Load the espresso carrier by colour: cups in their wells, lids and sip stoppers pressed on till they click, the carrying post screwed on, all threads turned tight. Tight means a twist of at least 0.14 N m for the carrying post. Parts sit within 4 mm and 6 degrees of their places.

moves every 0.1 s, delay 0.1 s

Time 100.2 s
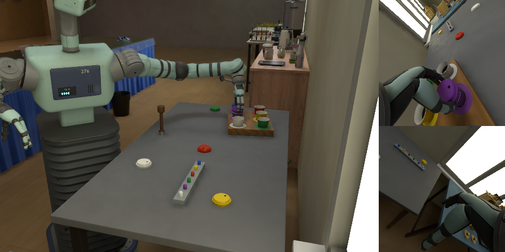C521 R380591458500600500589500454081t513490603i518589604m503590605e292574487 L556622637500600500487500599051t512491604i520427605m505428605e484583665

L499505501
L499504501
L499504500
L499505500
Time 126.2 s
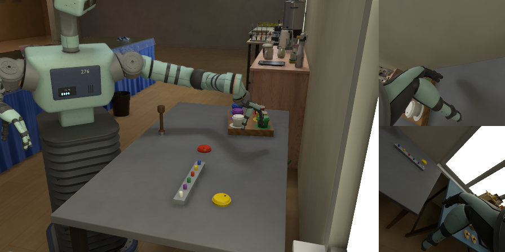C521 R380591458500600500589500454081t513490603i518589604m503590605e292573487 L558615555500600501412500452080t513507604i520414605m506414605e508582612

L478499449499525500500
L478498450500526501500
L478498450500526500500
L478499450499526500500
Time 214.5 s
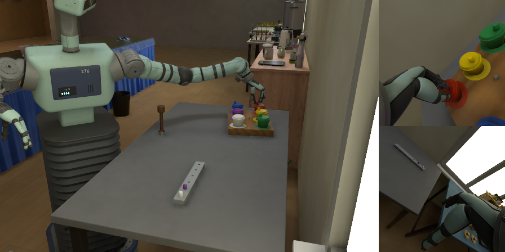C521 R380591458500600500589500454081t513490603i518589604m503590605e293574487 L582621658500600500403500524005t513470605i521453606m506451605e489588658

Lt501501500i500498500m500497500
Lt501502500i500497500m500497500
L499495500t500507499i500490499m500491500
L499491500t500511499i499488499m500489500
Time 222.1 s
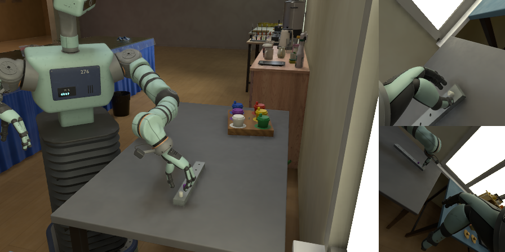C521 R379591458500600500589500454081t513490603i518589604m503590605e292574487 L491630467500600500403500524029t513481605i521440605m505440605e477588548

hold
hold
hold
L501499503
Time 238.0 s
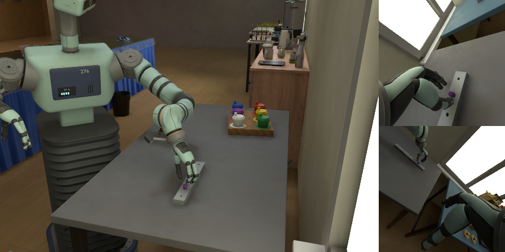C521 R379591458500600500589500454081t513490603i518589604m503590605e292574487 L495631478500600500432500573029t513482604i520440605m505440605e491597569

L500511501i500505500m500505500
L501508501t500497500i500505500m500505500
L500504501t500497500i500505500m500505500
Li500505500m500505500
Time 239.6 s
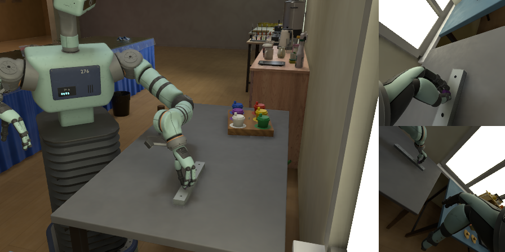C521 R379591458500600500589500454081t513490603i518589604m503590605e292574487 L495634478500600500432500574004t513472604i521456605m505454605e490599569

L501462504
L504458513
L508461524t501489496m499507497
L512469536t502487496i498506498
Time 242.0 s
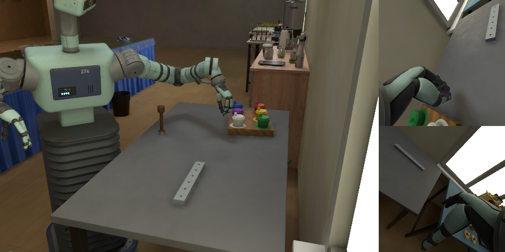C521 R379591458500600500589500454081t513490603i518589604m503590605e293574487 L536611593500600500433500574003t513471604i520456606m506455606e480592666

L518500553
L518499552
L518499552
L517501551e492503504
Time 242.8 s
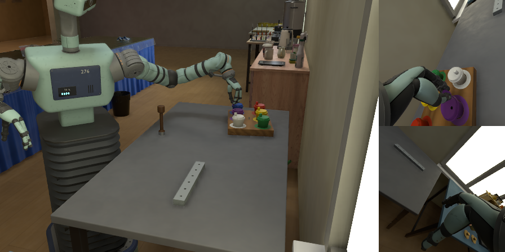C521 R380591458500600500589500454081t513490603i518589604m503590605e293574487 L551613634500600500433500574003t513471604i520456606m506455606e472594671

L504502514i498507497m499509494
L501500507t502487496i499506498m499508495
Lt501490497i499504498m499507496
hold
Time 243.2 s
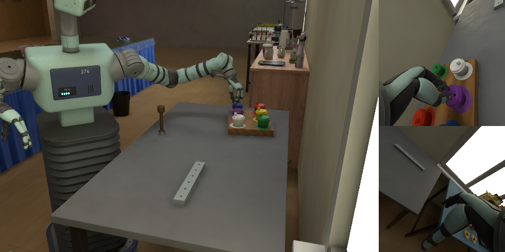C521 R380591458500600500589500454081t513490603i518589604m503590605e293574487 L552614638500600500433500574004t513472604i520456606m506455605e472594671

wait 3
L499498500
hold
hold
L499502499
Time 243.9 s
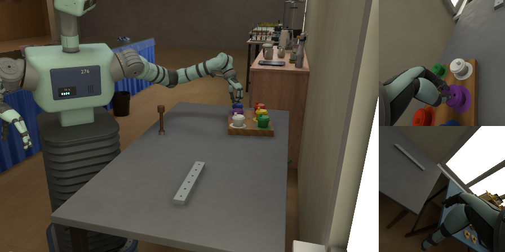C521 R380591458500600500589500454081t513490603i518589604m503590605e293574487 L552614638500600501432500574004t513472604i520456605m506455605e472594671

L500506498
L501507498
L500506498
L499504499
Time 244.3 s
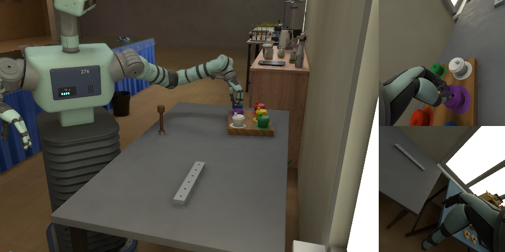C521 R380591458500600500589500454081t513490603i518589604m503590605e293574487 L553617637500600501432499574004t513472604i520456605m506455605e472596670

L499502500
L499502501
L499501501
L499500501
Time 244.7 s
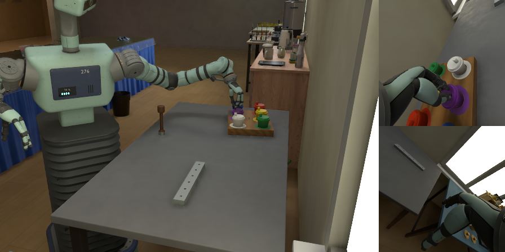C521 R380591458500600500589500454081t513490603i518589604m503590605e293574487 L553619636500600500432500574004t513472604i520456605m506455605e472597670

Lt501488496m499508496
Lt501486495i499506498m499509495
Lt502485495m499510495
hold
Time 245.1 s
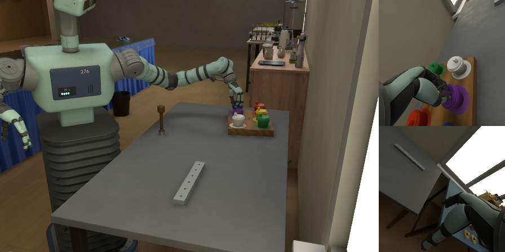C521 R379591458500600500589500454081t513490603i518589604m503590605e293574487 L553619636500600501432500574003t513471604i520456605m506455605e472597670

L499497500
L499494500
L499490501t501487496i498505498m498509495
L499488501t501490497i498504499m498508496
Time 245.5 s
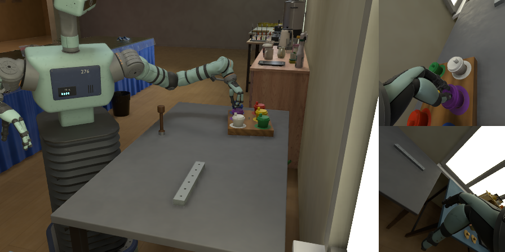C521 R380591458500600500589500454081t513490603i518589604m503590605e293574487 L553618636500600501432499574003t514471604i521456605m506454606e472596670

L499489500
L499492500
L499495501t500490497i499505498
hold
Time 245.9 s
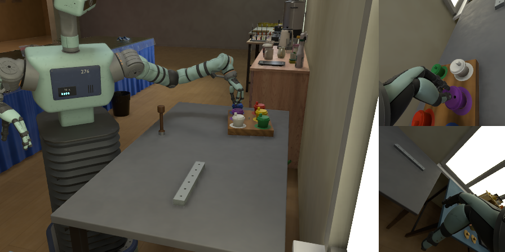C521 R379591458500600500589500454081t513490603i518589604m503590605e293574487 L553614636500600501432500574003t514471604i520455606m505455605e472594671

hold
hold
L499502500
L499506500
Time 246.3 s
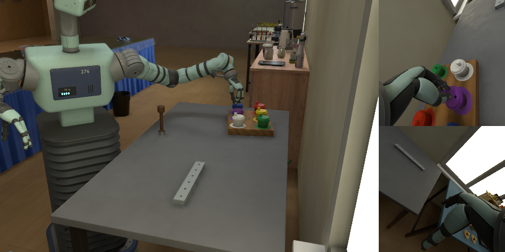C521 R380591458500600500589500454081t513490603i518589604m503590605e293574487 L553614636500600501432500574003t514472604i521456606m505455605e472594671

L500508501
L500507501
L499504501
L499502501
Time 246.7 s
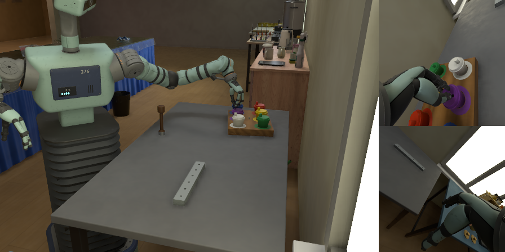C521 R380591458500600500589500454081t513490603i518589604m503590605e293574487 L553618637500600500432499574003t514472604i521456606m505455605e472596670

L499501500
L499501500e500506496
Lt499488496m500506497e500505497
L499501501t499487495i498505498m500507496
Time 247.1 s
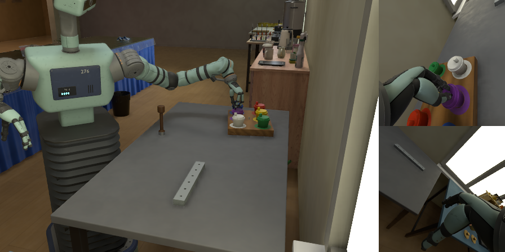C521 R379591458500600500589500454081t513490603i518589604m503590605e293574487 L553619636500600500432500574003t514472604i521456606m505456605e472597669

Lt499485495i498506498
Lt500485494i498506497m500508495
hold
hold
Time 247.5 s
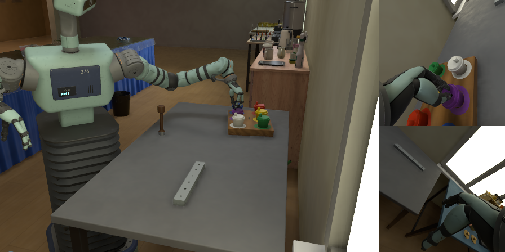C521 R379591458500600500589500454081t513490603i518589604m503590605e293574487 L553619636500600501432500574003t513471604i521456606m505455605e472597669

L499500501
L499499500
hold
L499498501
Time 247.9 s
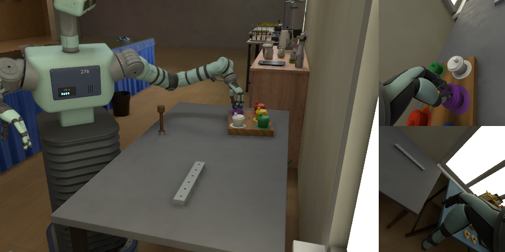C521 R379591458500600500589500454081t513490603i518589604m503590605e293574487 L553619636500600501432500574003t514470603i521456605m506454605e472597669

L498497501
Lt499489496i498506498m499509496
L498499501t499491498i498504499m499508497
L498500501m499508496
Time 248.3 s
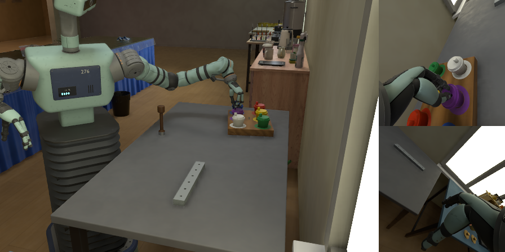C521 R380591458500600500589500454081t513490603i518589604m503590605e293574487 L553619636500600501432499574003t513471603i521456605m506454605e472597669

L499500501t500490497
L499500500
hold
L499500500
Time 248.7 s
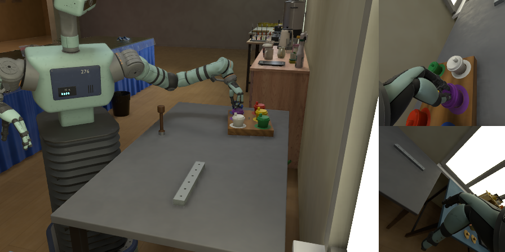C521 R379591458500600500589500454081t513490603i518589604m503590605e293574487 L553620637500600501432500574004t513472604i520456606m506454605e471598669

hold
L499500501
hold
L499500500
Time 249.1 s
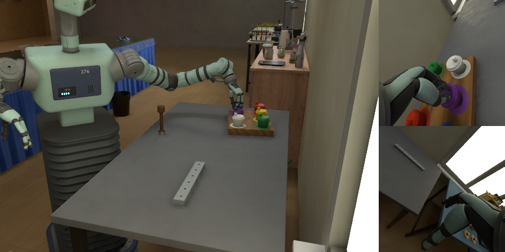C521 R380591458500600500589500454081t513490603i518589604m503590605e293574487 L553620637500600501432500574004t513472604i520456606m506454605e471598669

hold
L499500500
hold
L499500501
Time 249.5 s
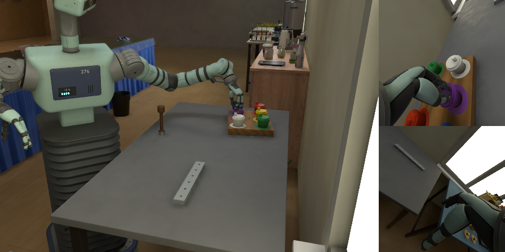C521 R379591458500600500589500454081t513490603i518589604m503590605e293574487 L553621636500600500432500574004t513472604i520456606m506455605e471598669

L499501501499500500500t501488496
Lt502487496i499504498m499508496
L499501500t502486495i498505498m499509496
Lt502484494i498506497m499510495
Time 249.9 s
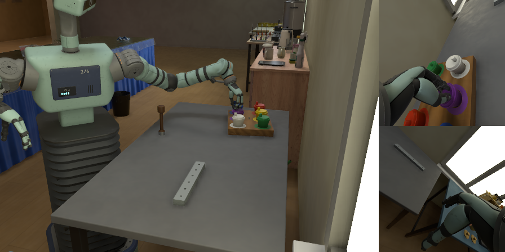C521 R379591458500600500589500454081t513490603i518589604m503590605e293574487 L553621636500600500432500574003t513472604i520456605m506455605e471599669

Li498506498
L500500501m498509495
hold
L499499500
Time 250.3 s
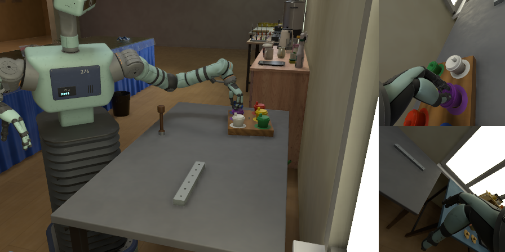C521 R379591458500600500589500454081t513490603i518589604m503590605e293574487 L553621636500600500432500574003t513471604i520456606m506454605e471599669

hold
hold
L500499501
hold
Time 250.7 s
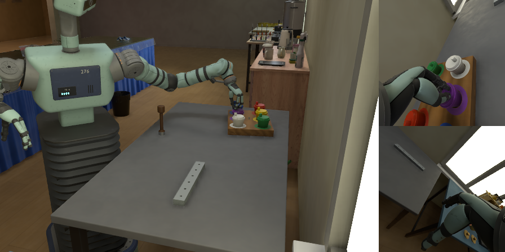C521 R379591458500600500589500454081t513490603i518589604m503590605e293574487 L553621636500600500432500574003t513471604i520456606m504455605e471598669

Lt501486495
Lt500493498i499503499m500504498
L499500500t500501500i500499500m500499500
L499501500
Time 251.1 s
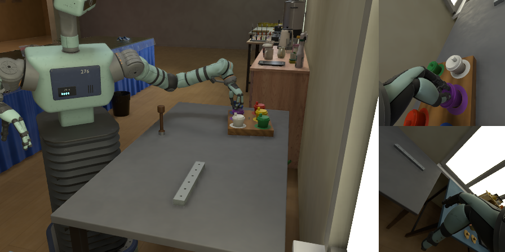C521 R379591458500600500589500454081t513490603i518589604m503590605e293574487 L553621636500600500432500574003t513471604i520456606m504455605e471598669

Lt500501500i500498500m500498500
Lt500501500i500497500m500497500
Lt500503500i500496500m500496500
L499497501t500510500i501486500m500488500
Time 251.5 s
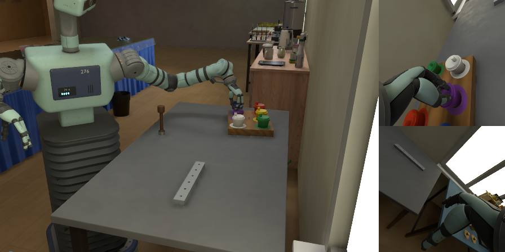C521 R379591458500600500589500454081t513490603i518589604m503590605e293574487 L553621636500600500432500574007t513473604i520454606m504453605e471599669

L498492501t500511500i501483499m500488500
L498488501t500506500i500488499m501491500
L497488502t500501500i499496499
L497489502i499501500
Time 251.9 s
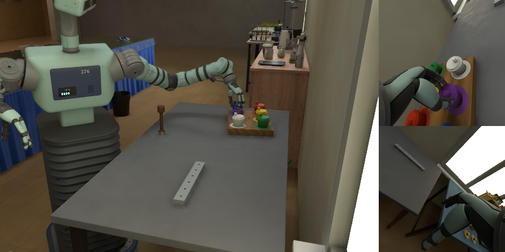C521 R380591458500600500589500454081t513490603i518589604m503590605e293574487 L553618637500600500432500574031t513483604i520438605m505440605e471596670

L498491501
L499494500
L499496500
hold
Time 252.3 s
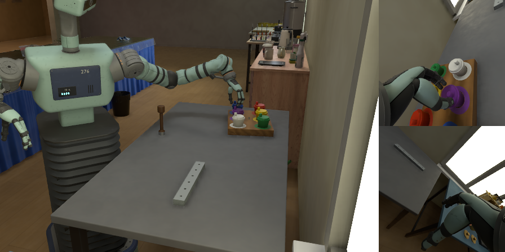C521 R379591458500600500589500454081t513490603i518589604m503590605e293574487 L552616637500600500432500574030t513482604i520440605m505440605e471595671

L499498501
hold
L501498499
L504498496
L507499494
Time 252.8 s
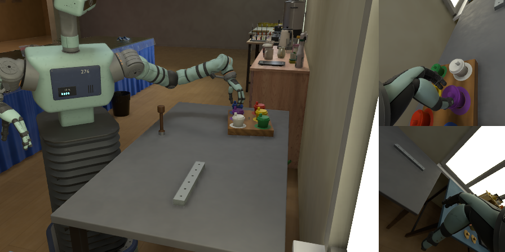C521 R379591458500600500589500454081t513490603i518589604m503590605e293574487 L553616636500600500432500574030t513482604i520440605m505440605e472595671

L509500493
L508501493
L504503495
L501506498
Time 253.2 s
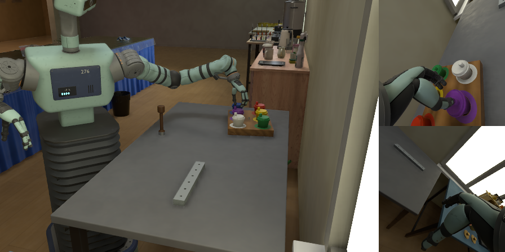C521 R380591458500600500589500454081t513490603i518589604m503590605e293574487 L557617633500600500433500574030t513482604i520440605m505440605e475594668

L500507500
L500509501
L501512501
L502513502t499499501
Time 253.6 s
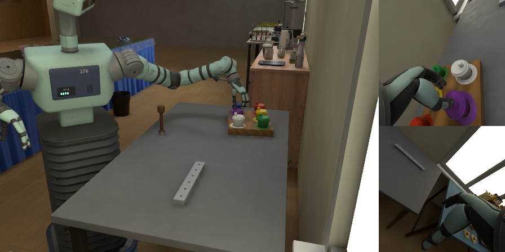C521 R379591458500600500589500454081t513490603i518589604m503590605e293574487 L556618632500600500432500574029t513482604i520440605m505440605e476595667

L502513503
L503514503
hold
L502514503
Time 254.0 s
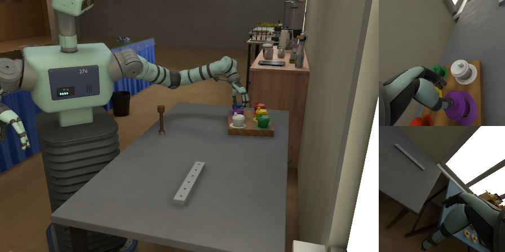C521 R378591458501600500589499454081t513490603i518589604m503590605e293574487 L557618632500600501432499574029t512482604i520440605m505440605e477595667

Lt500499501
hold
L503514503t501499502
L503515502
hold
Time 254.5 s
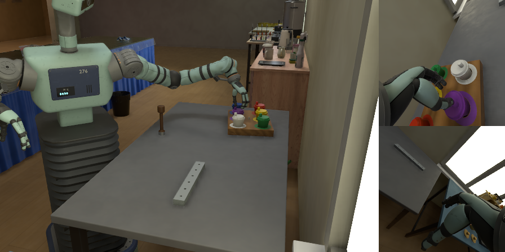C521 R378591458500600500589500454081t513490603i518589604m503590605e293574486 L557618632499600501432499574029t512482604i520440605m505440605e477595667

L501516503
L501516504t501498500
L503516506
hold
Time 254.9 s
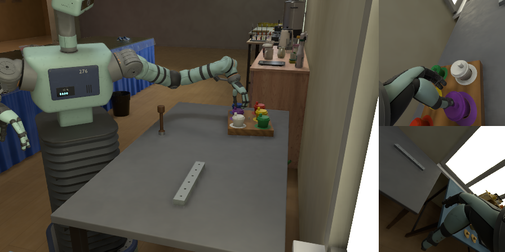C521 R378591458501600500589499454081t513490603i518589604m503590605e293574486 L557618632499600501433499574029t512482605i520440605m505440605e477595667

L502516503t501499500
hold
hold
hold
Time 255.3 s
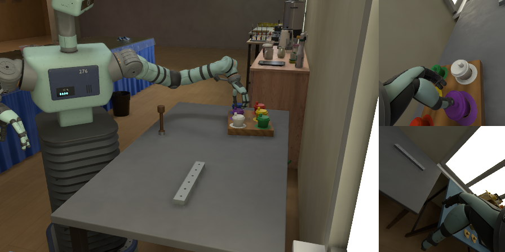C521 R378591458501600500589499454081t513490603i518589604m503590605e293574486 L557618632499600501432498574029t513482605i520440605m505440605e477595667

L502506503
L502497503e497504500
L501489502t500499500
L498480500
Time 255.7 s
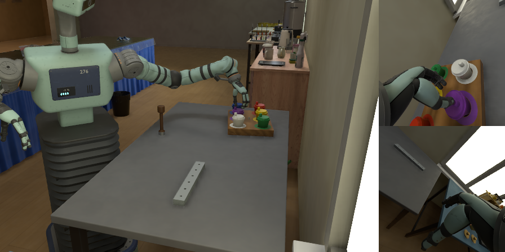C521 R379591458500600500589500454081t513490603i518589604m503590605e293574486 L557618633499600501432498574029t514481605i520440605m505440605e477595667

L495468496499501499500t499501500
L491462488500502499500t499501500
L486468476500505499500
L482478464500507500500
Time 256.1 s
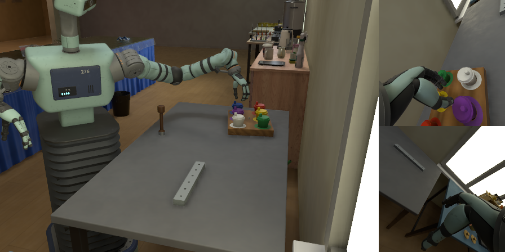C521 R379591458500600500589500454081t513490603i518589604m503590605e293574487 L556606630500600500433500575028t513481605i520440605m505440605e478588669

L479488456500508501500
L477496452499510500500e507500494
L476499451499510500500e509503491
L475498451499510501500
